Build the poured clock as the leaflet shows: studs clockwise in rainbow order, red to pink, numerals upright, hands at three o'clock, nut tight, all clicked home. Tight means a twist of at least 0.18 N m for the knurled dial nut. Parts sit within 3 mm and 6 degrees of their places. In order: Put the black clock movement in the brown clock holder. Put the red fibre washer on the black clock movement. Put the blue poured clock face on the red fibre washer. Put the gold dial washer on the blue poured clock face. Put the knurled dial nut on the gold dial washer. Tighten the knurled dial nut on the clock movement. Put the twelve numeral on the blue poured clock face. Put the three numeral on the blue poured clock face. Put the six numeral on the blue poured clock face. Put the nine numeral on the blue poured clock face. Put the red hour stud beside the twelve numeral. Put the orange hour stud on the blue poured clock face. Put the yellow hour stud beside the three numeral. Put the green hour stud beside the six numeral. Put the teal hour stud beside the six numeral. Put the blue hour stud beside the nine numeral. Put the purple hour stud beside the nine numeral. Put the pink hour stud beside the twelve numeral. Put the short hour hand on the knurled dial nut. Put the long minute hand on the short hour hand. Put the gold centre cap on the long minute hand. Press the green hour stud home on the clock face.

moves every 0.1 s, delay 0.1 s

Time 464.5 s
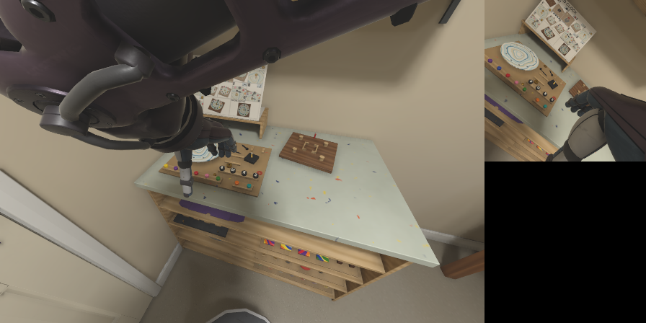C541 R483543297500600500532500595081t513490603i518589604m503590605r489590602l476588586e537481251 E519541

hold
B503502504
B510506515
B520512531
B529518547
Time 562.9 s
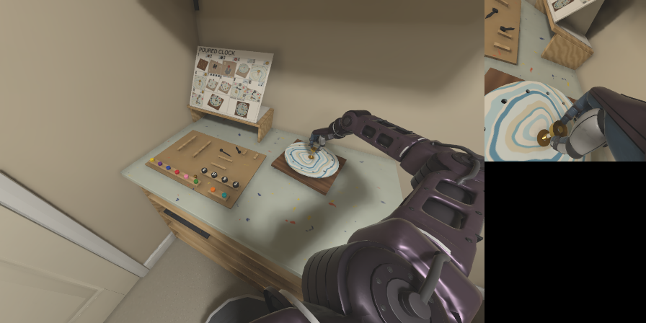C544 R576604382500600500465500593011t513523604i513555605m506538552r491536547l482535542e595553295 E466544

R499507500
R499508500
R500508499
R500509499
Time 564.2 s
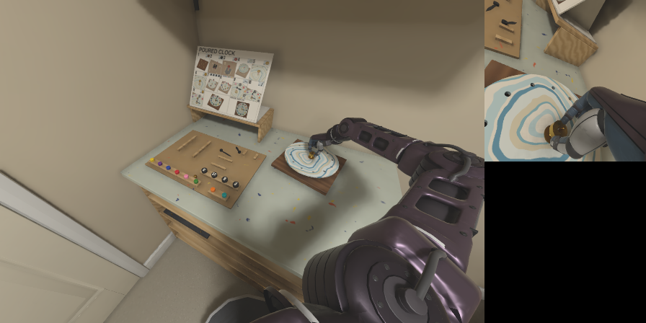C544 R576610382499600500465500594011t513523604i513555605m506538552r491536547l482535542e594553296 E466544

R499503500
R499504499
R498503499
R498501499
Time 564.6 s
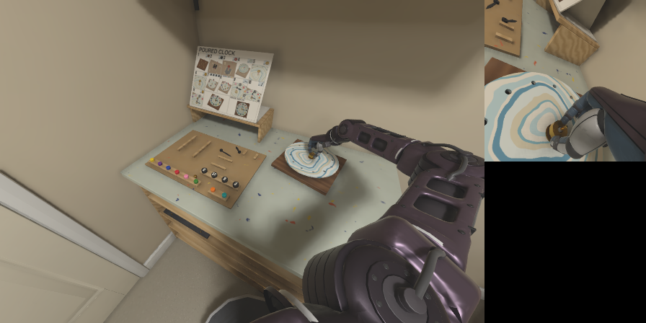C544 R576612382499600500465500593011t513523604i513555605m506538552r491536547l482535542e594553296 E466544

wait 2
Rt501506498i501494498m500500501r500500501l500500501
Rt500496500i500504500m500500502
Rt499495500i502505500r500499502l500499502
Rt494497500i506503500m500500502r500499502
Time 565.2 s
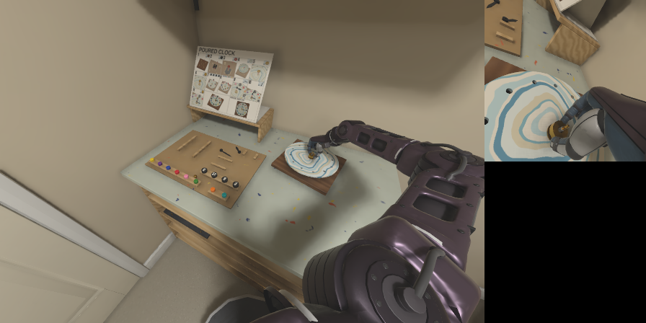C544 R576612382499600500464500593015t512521604i513558605m506538554r491536548l481535543e594553296 E466544

Rt488502500i511499500m500500502
Rt486506500i513494500r500500502l501500501
Rt490508500i509493500m500500502l501500501
Rt499509500i502491499
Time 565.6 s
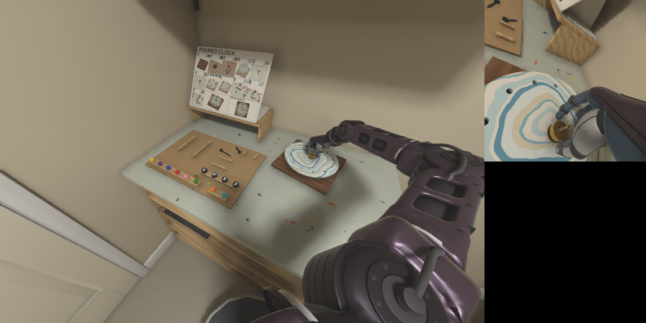C544 R576612382499600500464500593010t499524604i527555605m506538556r491535550l482534545e594553296 E466544

Rt507512499i495488497r500500501l500500501
Rt511513498i493486496
Rt512508499i494490497
Ri494491497m500500501
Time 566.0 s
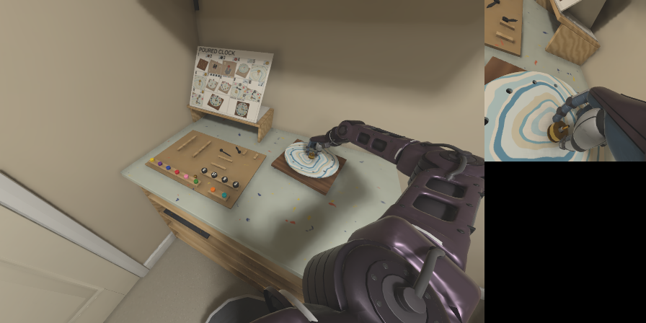C544 R576612382499600500465500593003t501529604i526549605m506538557r491535551l482534546e594553296 E466544

Ri493491496
Rt511509498i493491496
Rt512510497i493490496
Rt513511496i494490496r500500501
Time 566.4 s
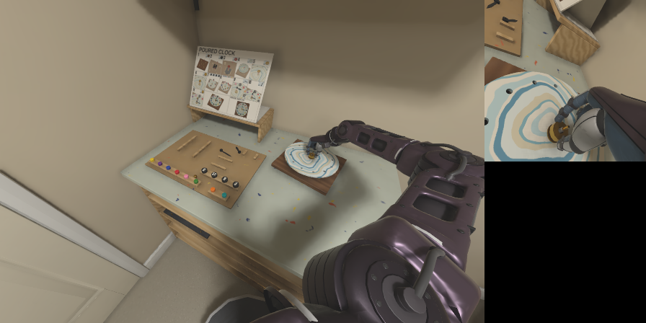C544 R576612382499600500464500593008t505525605i519553606m506538558r491535551l482534546e594553296 E466544

Ri495489496
Rt511514496i496488496
Ri498487496
Rt504500500i498501500l501500501
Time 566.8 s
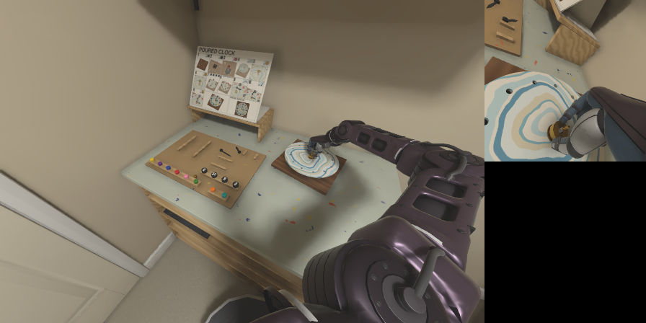C544 R576612382499600500464500593011t512523605i513555606m506538558r491535552l482534546e594553296 E466544

Rt502497499i499504500
Rt501496499i499505499
Rt497497499i504503499
Rt490500500i509500500
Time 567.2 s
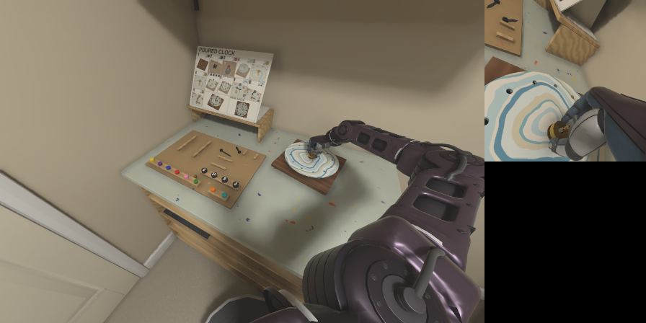C544 R576612382499600500464500593017t513519604i513559605m506538558r491535552l482534547e594553296 E466544

Rt486505500i514495500
Rt486507500i512493500
Rt494509500i506492500
Rt503511500i498490499
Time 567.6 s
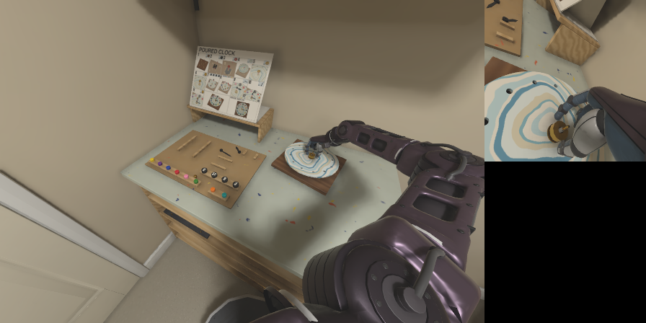C544 R576612382499600500464500593009t498525604i527553605m506538558r491535552l482534547e594553296 E466544

Rt510514499i493487497
Rt512509500
Rt511508499
Rt511508498i494490496
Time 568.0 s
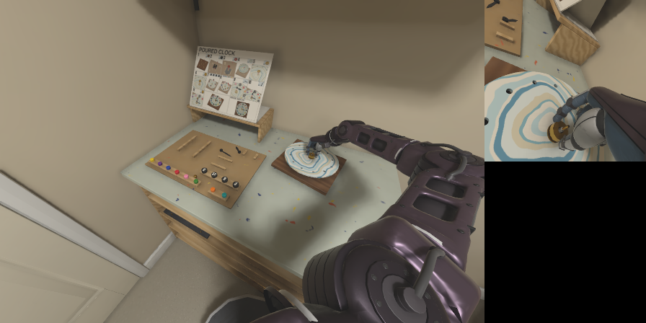C544 R576612382499600500464500593004t502527605i525550606m506538558r491535552l482534547e594553296 E466544

Rt511509498
Rt512510497i493490495
Rt512511496i493490495
Rt513512496
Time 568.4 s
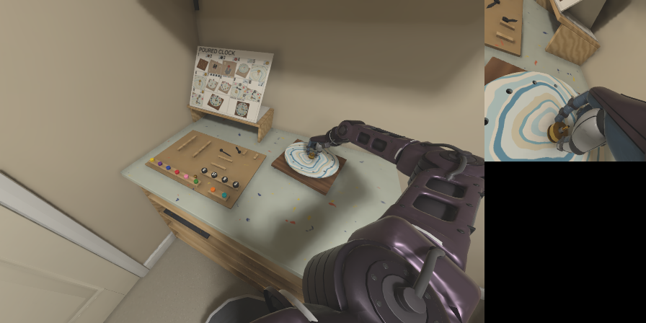C544 R576612382499600500464500593009t505525605i520553606m506538558r491535552l482534547e594553296 E466544

Ri495488496
Rt510514496
Rt505501500i497500500
Rt504498500i499503500
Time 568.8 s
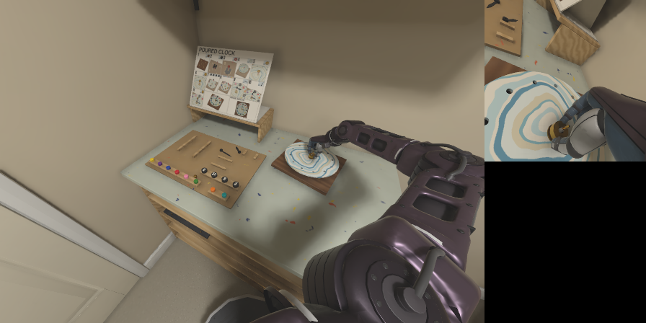C544 R576612382499600500464500593013t512522605i513556606m506538558r491535552l482534547e594553296 E466544

Rt503496500i499504500
Rt500497499i501503499
Rt493499499i507501499
Rt486503500i512497500
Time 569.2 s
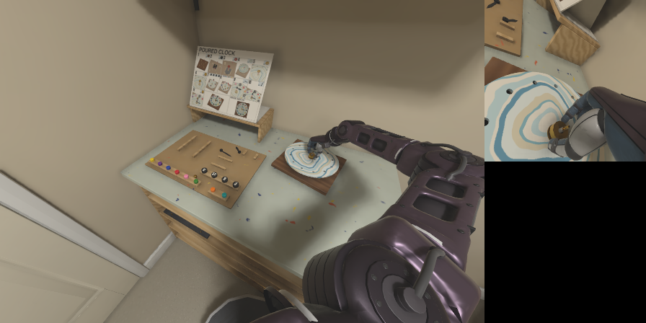C544 R576612382499600500464500593017t512519604i514559605m506538558r491535552l482534547e594553296 E466544

Rt485507500i514494500
Rt491508500i509492500
Rt500511499i501490499
Rt508513499i494488498
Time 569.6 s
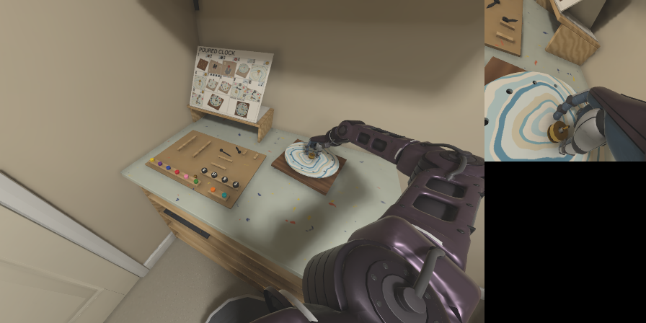C544 R576612382499600500464500593006t499526605i527551605m506538558r491535552l482534547e594553296 E466544

Rt510513498i492487496
Rt512509500i494490497
Rt512509499
Rt512509498i494490496
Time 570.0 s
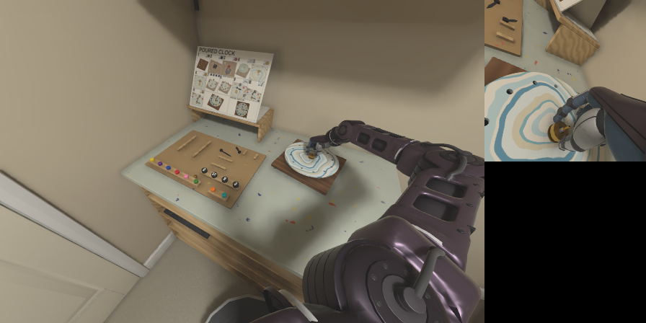C544 R576612382499600500464500593005t502527605i524551606m506538558r491535552l482534547e594553296 E466544

Rt512510497i493490495
R499500499t513510496i493490495
Rt513512496i494489495
Ri495488496
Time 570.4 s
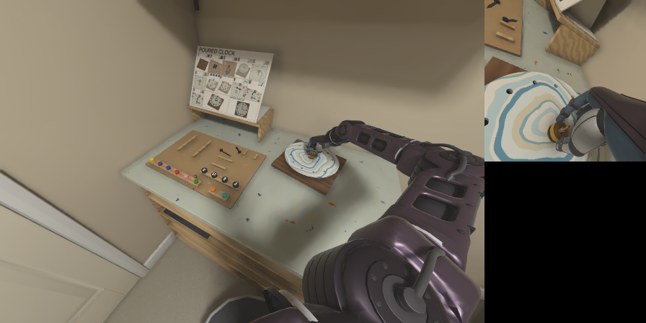C544 R576612382499600500464500593010t506524605i518554606m506538558r491535552l482534547e594553296 E466544

Rt510514496
Rt509515496
Rt504499500i498501500
Rt502496500i498504500
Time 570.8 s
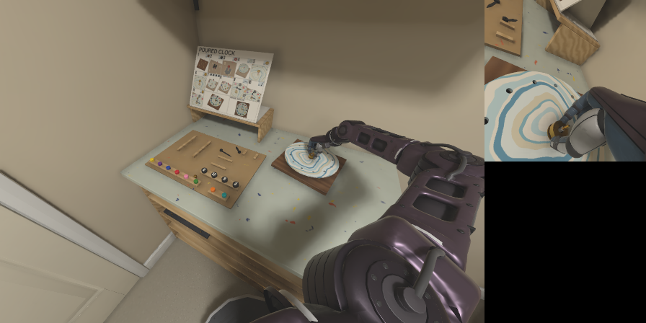C544 R576612382499600500464500593012t514523605i513556606m506538558r491535552l482534547e594553296 E466544

Rt500496499
Rt495498499i504502499
Rt489501500i511499500
Rt485505500i515495500
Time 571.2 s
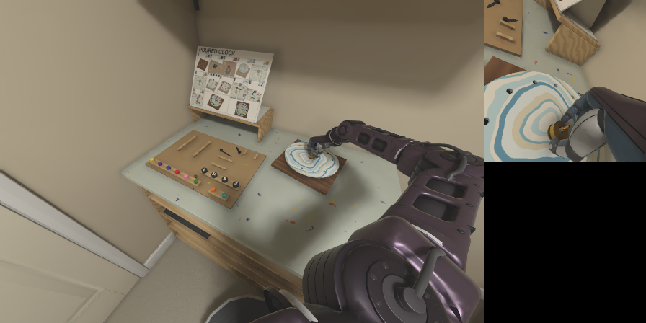C544 R576612382499600500464500593017t509519604i516559605m506538558r491535552l482534547e594553296 E466544

Rt488508500i511493500
Rt496509500i504491499
Rt505512499i496489497
Rt510513498i493487496
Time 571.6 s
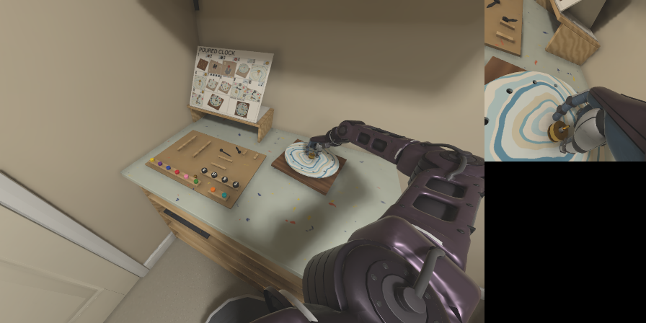C544 R576612382499600500464500593004t500528605i526550605m506538558r491535552l482534547e594553296 E466544

Rt512508499i494490497
hold
Ri494491497
Rt511509498i493491496
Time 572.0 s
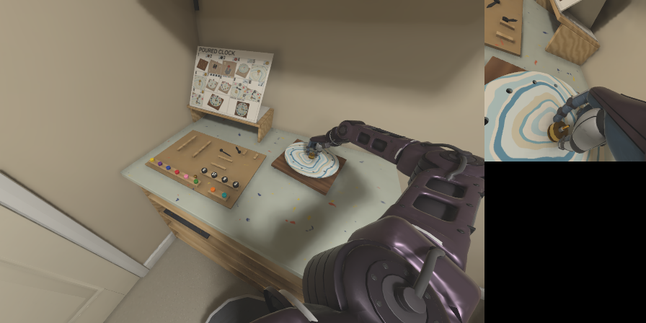C544 R576612382499600500464500593005t503527605i523551606m506538558r491535552l482534547e594553296 E466544

Rt511510497
Rt512511496i494490495
Rt511512496i495489496
Rt511513496i496488496
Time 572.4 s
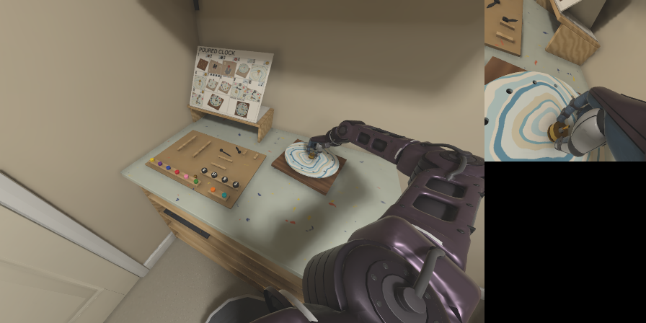C544 R576612382499600500464500593010t508524605i517554605m506538558r491535552l482534547e594553296 E466544

hold
Rt504500500i498501500
Rt502497499i498504500
Rt501495500i498505500
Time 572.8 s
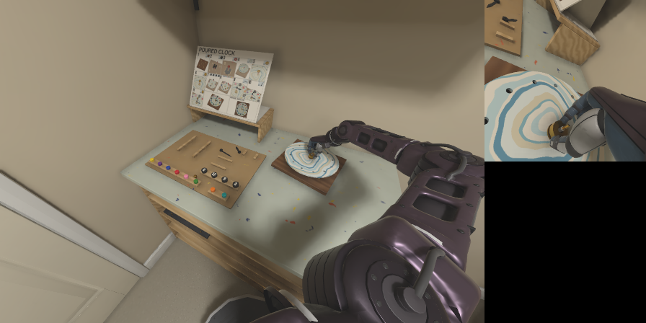C544 R576612382499600500464500593013t513522605i513557606m506538558r491535552l482534547e594553296 E466544

Rt498497500i502503500
Rt491499500i508500500
Rt486504500i513496500
Rt485507500i513493500
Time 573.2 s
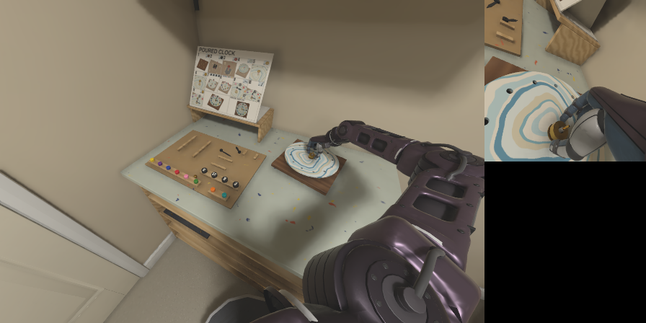C544 R576612382499600500464500593015t504521605i522557606m506538558r491535552l482534547e594553296 E466544

Rt492508499i507492499
Rt502511499i499490498
Rt510513498i494487496
Rt511512498i493488496
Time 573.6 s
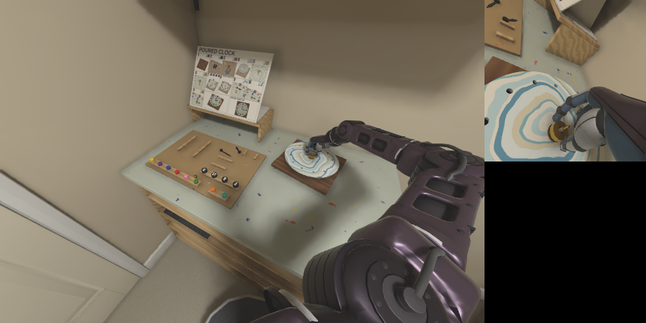C544 R576612382499600500464500593002t501529604i525549605m506538558r491535552l482534547e594553296 E466544

Rt511507499i494491497
Rt511507499
Rt512508498i494491496
Rt512509498i494491496
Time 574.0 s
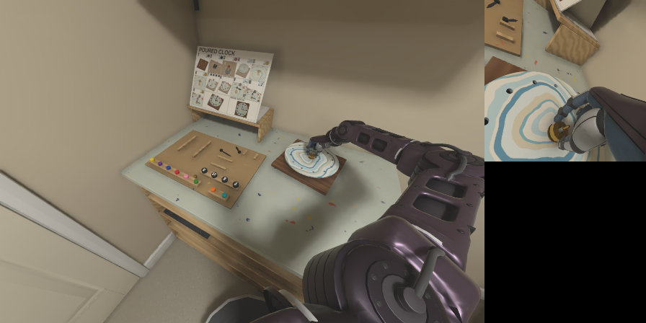C544 R576612382499600500464500593005t503527605i523551605m506538558r491535552l482534547e594553296 E466544

Rt512510497i494490496
Rt512511496i494489496
Rt511513496
Rt510514496i497488496
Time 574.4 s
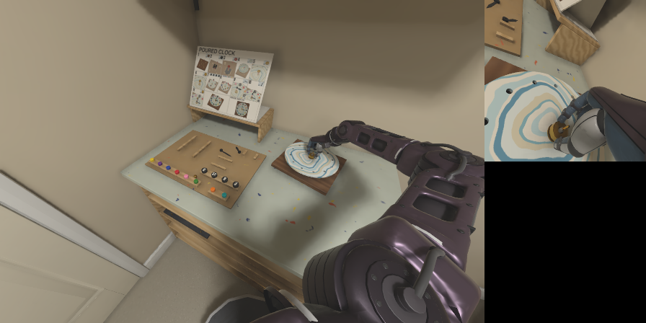C544 R576612382499600500464500593011t510523605i515554606m506538558r491535552l482534547e594553296 E466544

hold
Rt503498500i498503500
Rt502496499i498505500
Rt500496500i500505500
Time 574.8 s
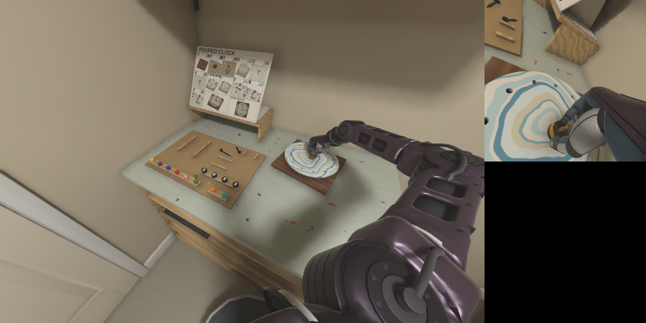C544 R576612382499600500464500593014t513521605i512557606m506538558r491535552l482534547e594553296 E466544

Rt494498500i506502500
Rt488502500i512498500
Rt485506500i514494500
Rt490508500i510493500
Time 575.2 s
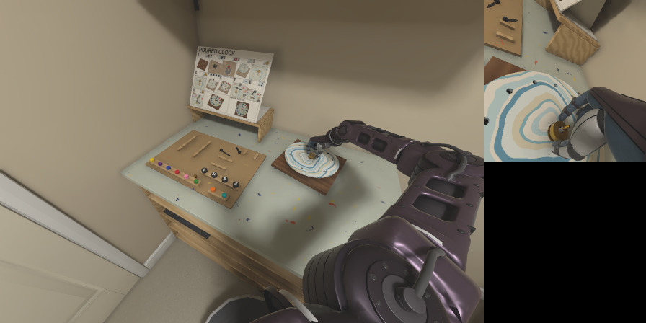C544 R576612382499600500464500593014t503521605i523557606m506538558r491535552l482534547e594553296 E466544

Rt498510500i502491499
Rt507512499i495488497
Rt510513498i492486496
Rt511508499i494490497
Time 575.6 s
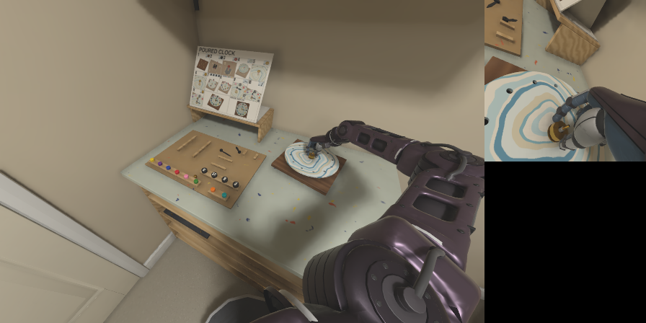C544 R576612382499600500464500593003t501529605i525550605m506538558r491535552l482534547e594553296 E466544

Rt511508499
Rt511508498i494491496
Rt512509497
Rt512510497i493490496
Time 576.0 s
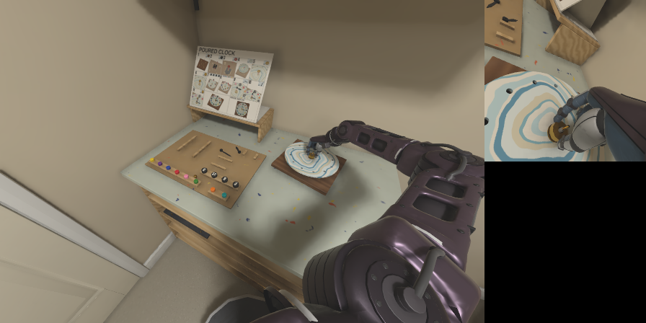C544 R576612382499600500464500593006t503526605i522552606m506538558r491535552l482534547e594553296 E466544

Rt512511496
Rt512512496i495489496
R499500499t511514496i496488496
hold
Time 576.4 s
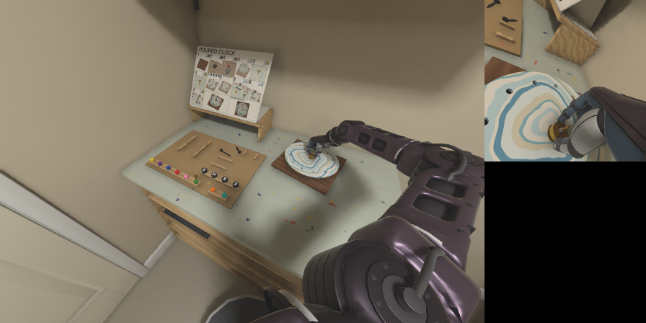C544 R576612382499600500464500593011t511523605i515554606m506538558r491535552l482534547e594553296 E466544

Rt504500500i497502500
Rt503497499i498504499
Rt502496499i499505499
Rt497497499i503503499
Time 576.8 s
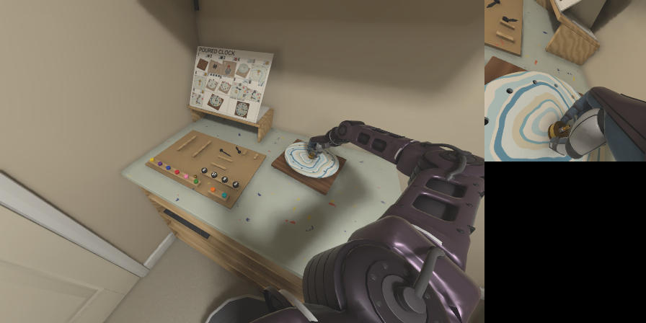C544 R576612382499600500464500593015t514520604i512558605m506538558r491535552l482534547e594553296 E466544

Rt489500500i509500500
Rt485505500i514495500
Rt486507500i513493500
Rt495509500i506492500
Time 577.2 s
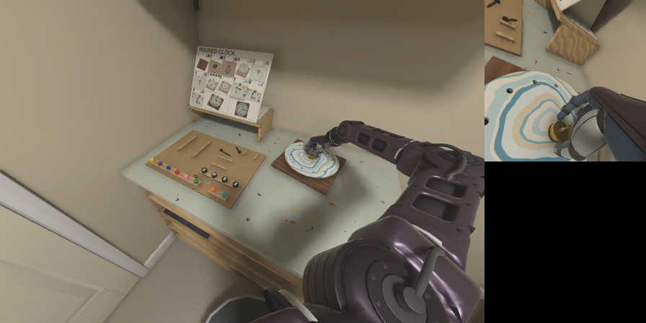C544 R576612382499600500464500593012t500522604i525555605m506538558r491535552l482534547e594553296 E466544

Rt504511500i498489499
Rt510514499i493487497
Rt512509500i493489497
Rt511508499
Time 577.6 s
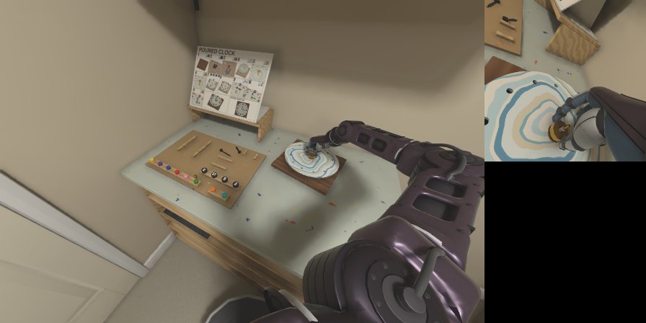C544 R576612382499600500465500593003t501528605i525550606m506538558r491535552l482534547e594553296 E466544

Rt511508498i494491496
Rt511509497i494490495
Rt512510497i493490495
Rt512511497i493490496
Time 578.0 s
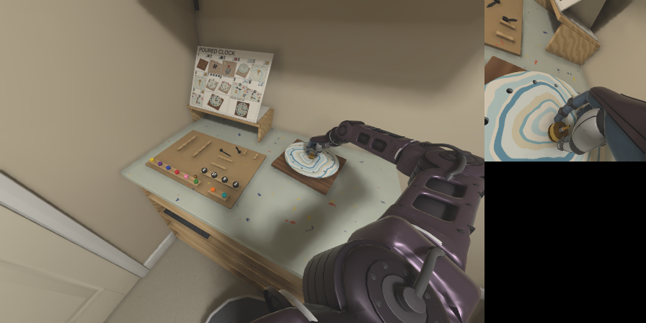C544 R576612382499600500464500593007t504525605i522552605m506538558r491535552l482534547e594553296 E466544

Rt512512496i494489496
Rt511513496i495488496
Rt510515495
Rt505501500i497501500
